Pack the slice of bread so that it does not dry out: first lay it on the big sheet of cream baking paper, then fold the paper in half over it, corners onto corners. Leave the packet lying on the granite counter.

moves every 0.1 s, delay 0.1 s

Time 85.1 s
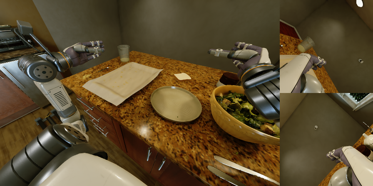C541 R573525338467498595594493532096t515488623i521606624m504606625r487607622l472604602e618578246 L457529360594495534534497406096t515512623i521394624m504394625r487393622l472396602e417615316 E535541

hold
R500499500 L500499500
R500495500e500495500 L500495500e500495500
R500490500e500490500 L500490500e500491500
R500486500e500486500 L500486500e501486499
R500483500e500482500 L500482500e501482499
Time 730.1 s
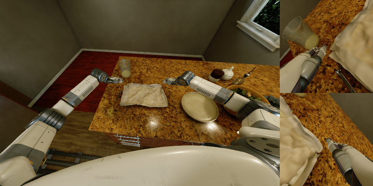C553 R559655374499600498474502596028t556604574i526640601m504653602r482645597l460623585e617592287 L452651375496599490465489407030t555396574i527357597m505347602r482355597l460377585e404602287 E491553

R492528502516492505500 L531510500502494499500
R493527502515493504500 L531511500501495500500
R495522502511495503500 L529511500501495500500
R497517501507497502500 L526511500502495499500
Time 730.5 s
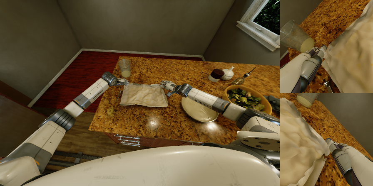C553 R556667376492598519464479591028t556604574i526640601m504653602r482645597l460623585e616599282 L465656375497600492473491404030t555396574i527357597m505347602r482355597l460377585e413606288 E491553

R499513501504499502500 L517511500502496499500
R499513501503500501500 L509511499e507503500
R499512501503500501500 L504511499501499500500e503501500
R499512501 L502512500
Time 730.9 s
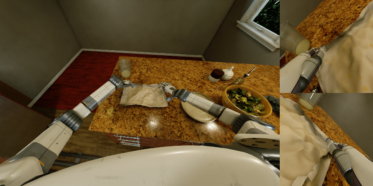C553 R555672376490596525463473589028t556604574i526640601m504653602r482645597l460623585e613604280 L472661375499600493478493403030t555396574i527357597m505347602r482355597l460377585e416608288 E491553

R500513501502500501500 L501513500501499500500
R500512502502500501500 L501512500
R499512501502500501500 L501512500501499500500
R500512501503500501500 L501512500
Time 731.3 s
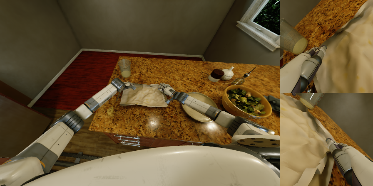C553 R555678377488595528463469588028t556604574i526640601m504653602r482645597l460623585e610607278 L472666375499600495479495402030t555396574i527357597m505347602r482355597l460377585e418610287 E491553

R499512500503500501500 L502512500501499500500
R500512501502500501500 L502512499
R500514501502500501500i499500500 L501512499
R500513501i500503495 L501511500501499500500
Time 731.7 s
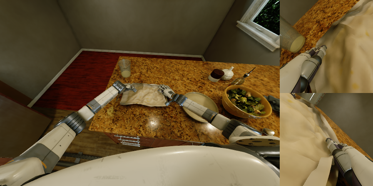C553 R554682378486594532463465586028t556604574i527642600m504653602r482645597l460623585e607612277 L473671375499600496480496402030t555396574i527357597m505347602r482355597l460377585e420612286 E491553

R500510500i500500498 L501508500
R501507499499501499500i500500498
Ri500500498
Ri500498500
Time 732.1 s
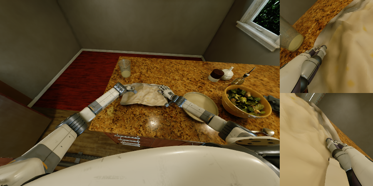C553 R554684378485593535464462585030t555604574i527644596m504654601r482645597l460623585e605614276 L473673375499600497481497402030t555396574i527357597m505346601r482355597l460377585e421613286 E491553

Ri500501496 Lm500501501
R500504500m500498503 Lm500501502
L500501502
Ri500501500m500497504r501498502 Lm499501502
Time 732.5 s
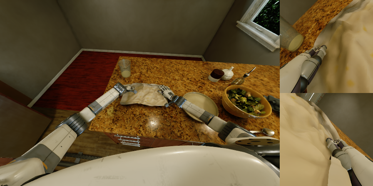C553 R554685378486593534464463586031t555604574i527645593m504655600r482646596l460623585e605614276 L473673375499600497481497402030t555396574i527357597m505346601r482355597l460377585e421613286 E491553

Rm500497503
Ri500500502m500498503r500498503 Lm499502502
Ri500497504m500497504r500498503
hold
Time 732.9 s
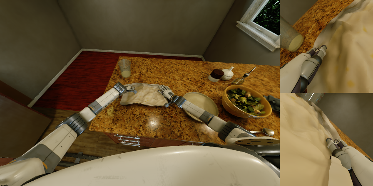C553 R554685378486593534464463586032t555604574i527646593m505656600r483646596l460623585e605614276 L473673375499600497481497402030t555396574i527357597m504346601r482355597l460377585e421613286 E491553

Ri500498503m499495505 Lm500502502
Rm499494506r500498503
Ri500498503m499496504
Rm500496504 Lm500502503
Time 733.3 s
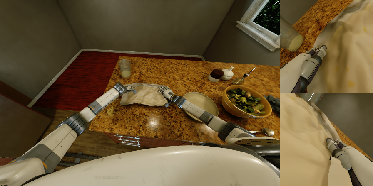C553 R554684378486593535464462586030t555604574i527645596m504654601r483646597l460623585e605614276 L473673375499600497481497402030t555396574i527357597m504346601r482355597l460377585e421613286 E491553

Ri499498503r500495505
Rt500499500m500496505r500494506 L497502501
Ri499497503r500495504 L493502501m500503503
Rr500499501 L490502501
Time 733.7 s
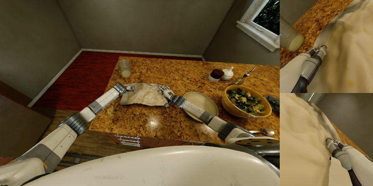C553 R554684378486593535464462585030t555604574i527644596m504654602r482644598l460623585e605614276 L473673375499600497481497402030t555396574i527357597m505346601r482355597l460377585e420613286 E491553

Rt501500500i500498502m500496504 L489501501
Rt499501500 L489501501
Rt499501500 L490502501
Rt500501500i500497502 L490502501
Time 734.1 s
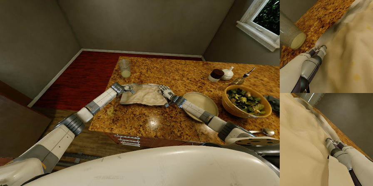C553 R554684378486593535464462585030t555604574i527644596m504654601r482645597l460623585e605614276 L468673375499600497481497402030t555396574i527357597m506347602r482355597l460377585e417612285 E491553

L489502501m498503503
Ri499497503 L490501502m497503503
Rt501499500
Rt500500501m500495505 Lm496503503
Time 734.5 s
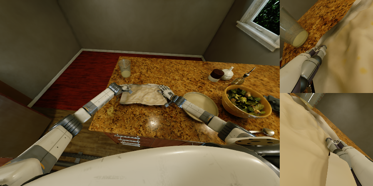C553 R554684378486593535464462585029t556604574i527644596m504654601r482645597l460623585e605614276 L465673375499600498481497402030t555396574i527357597m506347602r482355597l460377585e415612284 E491553

Ri499497504r500498501
Ri499496504
Ri498497504
R501505499m500495506r500499501 Lm497502503
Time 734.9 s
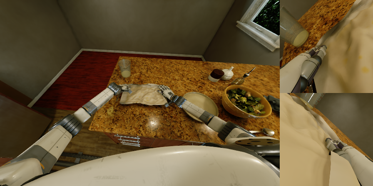C553 R554684378485593535464462585030t556604575i527643596m504653602r482644597l460623585e605614276 L464673375499600497481497402030t555396574i527357597m505347602r482355597l460377585e415612284 E491553

Rr500500501
hold
Rm501495505r500499502
L500499501
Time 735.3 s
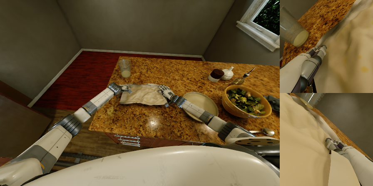C553 R554684378485593535464462585030t556604575i527644597m504653602r482645597l460623585e605614276 L464673375499600497481497402030t555396574i527357597m504347602r482355597l460377585e415612284 E491553

L499494501
Rr501499501 L499488501498500500500m498502502
L500485501m501499499
L500485501m502498497
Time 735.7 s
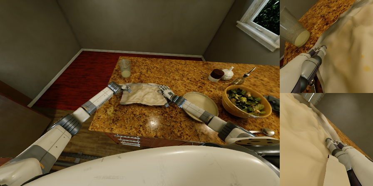C553 R554684378485593535464462585030t556604575i526644597m504653602r482645598l460623585e605614276 L464670375499600496481496402029t555396574i527357597m502349605r482355597l460377585e414611285 E491553

Rm501495506r500499501 L497486501499501500500
L491484501498503500500
Ri499496504 L481482501497505501500m501499499
L473480501497507501500
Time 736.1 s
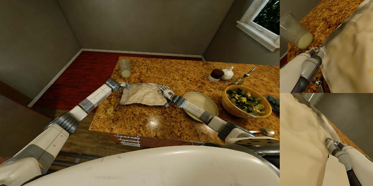C553 R554684378485593535464462585030t556604575i526644597m505653602r483645598l460623585e605614276 L461663375498600494478494403030t555396574i527357597m504347602r482355597l460377585e409608286 E491553

Rm500495505 L469479501497509501500e476482501
L470479502497509500500
L470479502497508500500
Ri500497503 L472481501497508501500
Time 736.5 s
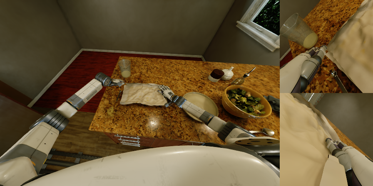C553 R554684378485592535464462585029t556604575i526643597m504653602r483644598l460623585e605614276 L449654375496599490466490406030t555396574i527357597m504346601r482355597l460377585e400601286 E491553

L476483501497507501500
L483488501498505501500
Ri500496504 L492494501
hold
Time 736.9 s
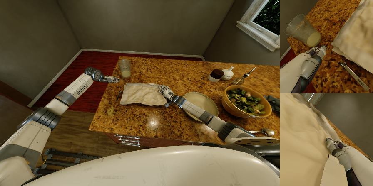C553 R554684378485593535464462585029t556604575i526643597m504653602r483645598l460623585e605614276 L439648375494599488458487410030t555396574i527357597m504346602r482355597l460377585e396597286 E491553

Rm500496505r499500500
Ri500496505
R501502498
R501496498496500498500i500496505m500496504 L500501501
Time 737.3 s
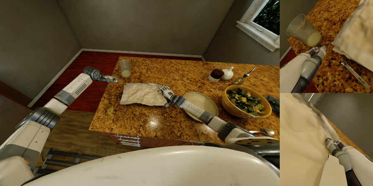C553 R554684378485593535464462585030t556604575i526643597m504654602r482645597l460623585e605614275 L439648375494599488458487410030t555396574i527357597m504346602r482355597l460377585e396597286 E491553

R501491499494500498500i500497504
R501488499494500498500i500498502m500497503r501500500
R501486499495500498500i500500499e513481511
R501484499496500498500i500503497m500502498
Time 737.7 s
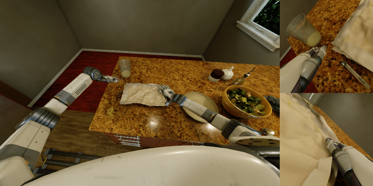C553 R555680377488595529464468588026t556604575i527640601m504650606r482645598l460623585e610608278 L439648375494599488458486410030t555396574i527357597m504346602r482355597l460377585e396597285 E491553

R501484499496500498500i500503496m500503496
R500485498496500499500m500503496
R501483499495501499500i500502498
R503481499493502498500i500502497m500501499
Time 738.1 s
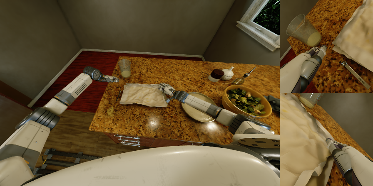C553 R555674376490597524463474589028t556604575i526641600m504653602r483645598l460623585e614601282 L439648375494599488458486410030t555396574i527357597m504346602r482355597l460377585e396597285 E491553

R504477499491503497500
R505473498488505496500
R506470498486507496500
R507468498485508496500
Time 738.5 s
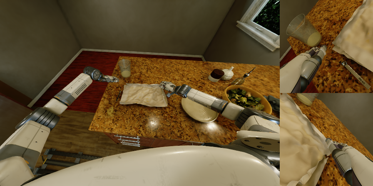C553 R557663375496599510468490594028t556604575i526641600m504653602r483645598l460623585e617593287 L439648375494599488458486410030t555396574i527357597m504346602r482355597l460377585e396597285 E491553

R507469497484508495500
R507469497484507496500
R506471498486507496500
R506474498487506496500
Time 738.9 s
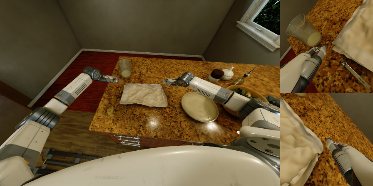C553 R561650373501599487479513597028t556604575i526641600m504653602r483645598l460623585e617587292 L439648375494599488458486410030t555396574i527357597m504346602r482355597l460377585e396597285 E491553

R504481498490504497500
hold
R501498500
hold
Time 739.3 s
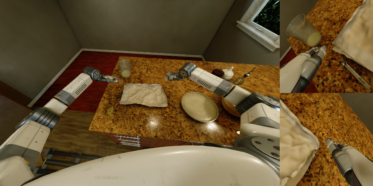C553 R562644372504597476485524596028t556604575i526641600m504653602r483645598l460623585e616585295 L439648375494599488458486410030t555396574i527357597m504346602r482355597l460377585e396597285 E491553

hold
hold
R505505510502494501500
R510509520504488502500
R513511526505484503500
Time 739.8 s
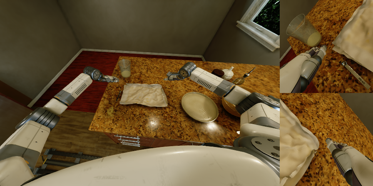C553 R564645375504598478479522595028t556604575i526641600m504653602r483645598l460623585e615586295 L439648375494599488458486410030t555396574i527357597m504346602r482355597l460377585e396597285 E491553

R513511527505482503500
R514511528505482503500
R514511528506482503500
R514512527506481503500
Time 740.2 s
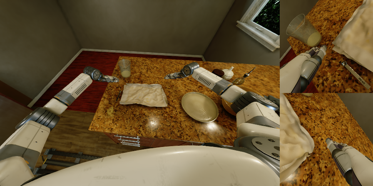C553 R569650387504599486454514588028t556604575i526641600m504653602r483645598l460623585e611588299 L439648375494599488458486410030t555396574i527357597m504346602r482355597l460377585e396597285 E491553

R514512527505481503500
R515511528506482503500
R514512528506482502500
R512510523505485502500
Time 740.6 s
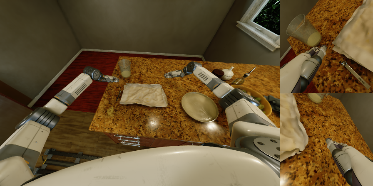C553 R575655399502600495432505573028t556604575i526641600m504653602r483645598l460623585e599590308 L439648375494599488458486410030t555396574i527357597m504346602r482355597l460377585e396597285 E491553

R510507518504489501500
R509506513503491501500
R504504506502494500500
hold
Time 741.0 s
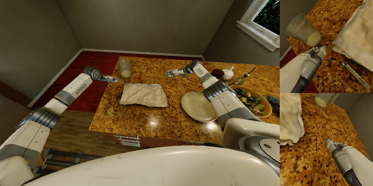C553 R578657406499600500421499561028t556604575i526641600m504653602r483645598l460623585e585586318 L439648375494599488458486410030t555396574i527357597m504346602r482355597l460377585e396597285 E491553

R503501500500500499500
hold
hold
R501497494499503499500 L499496495499500500500
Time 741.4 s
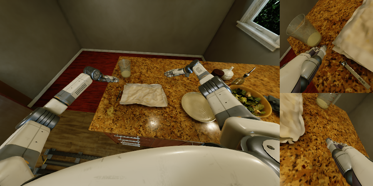C553 R579658406500600500420500560028t556604575i526641600m504653602r483645598l460623585e584586319 L439648375494599488458486410030t555396574i527357597m504346602r482355597l460377585e396597285 E491553

R501492487498505499500 L498491490499499500500
R502489480498506499500 L498487487499498500500
R502484474498509499500e546500468 L498484483499498501500
R501481469497511498500 L497482481498499501500
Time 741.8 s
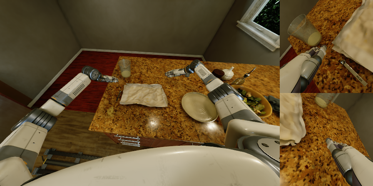C553 R579654400502600498425503566028t556604575i526641600m504653602r483645598l460623585e602589306 L438644371494599486460485410030t555396574i527357597m504346602r482355597l460377585e392596282 E491553

R499479465496512498500 L496480480498499501500
R498477463496513498500 L496479479498498500500
R499477462496514498500 L496479479497497500500
R500476463496514498500 L496479478497498501500
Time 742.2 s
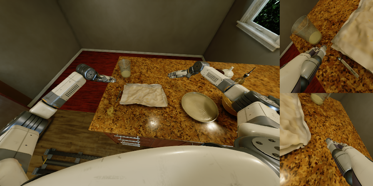C553 R580645385505600492439509579028t556604575i526641600m504653602r483645598l460623585e619583292 L437635362493598484462483409030t555396574i527357597m504346602r482355597l460377585e386594278 E491553

R501477463496513498500 L497481481498499501500
R501477463496513498500 L497484484498499501500
R500477464495514498500 L498490490
R501477464495514498500
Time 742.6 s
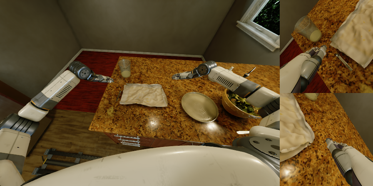C553 R580635369506599486456515589028t556604575i526641600m504653602r483645598l460623585e628573282 L435628354492598481464480409030t555396574i527357597m504346602r482355597l460377585e382591276 E491553

R501481469496512498500
R501485476497509499500 L500500500
R500491486498505500500
hold
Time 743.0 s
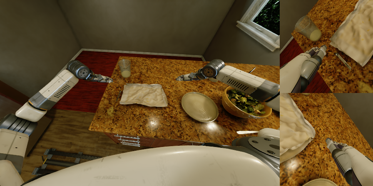C553 R581627357506598481471520594028t556604575i526641600m504653602r483645598l460623585e632566275 L435627354492598481464479409030t555396574i527357597m504346602r482355597l460377585e382591276 E491553

hold
hold
hold
hold
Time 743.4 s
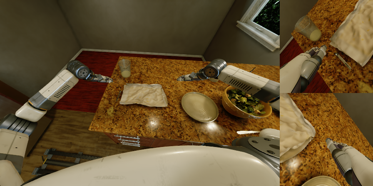C553 R581627356506598480472521594028t556604575i526641600m504653602r483645598l460623585e632566275 L435627353492598481464479409030t555396574i527357597m504346602r482355597l460377585e382591276 E491553

L500500500
hold
hold
hold
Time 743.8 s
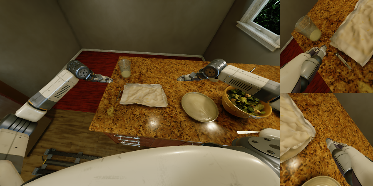C553 R581627356506598480472521594028t556604575i526641600m504653602r483645598l460623585e632566275 L435627354492598481464479409030t555396574i527357597m504346602r482355597l460377585e382591276 E491553

hold
hold
hold
hold
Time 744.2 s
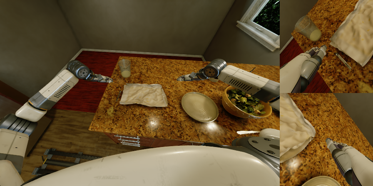C553 R581627356506598480472521594028t556604575i526641600m504653602r483645598l460623585e632566275 L435627354492598481464479409030t555396574i527357597m504346602r482355597l460377585e382591276 E491553

hold
hold
hold
hold
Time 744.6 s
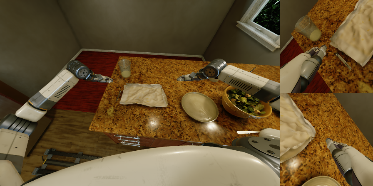C553 R581627356506598480472521594028t556604575i526641600m504653602r483645598l460623585e632566275 L435627354492598481464479409030t555396574i527357597m504346602r482355597l460377585e382591276 E491553

done
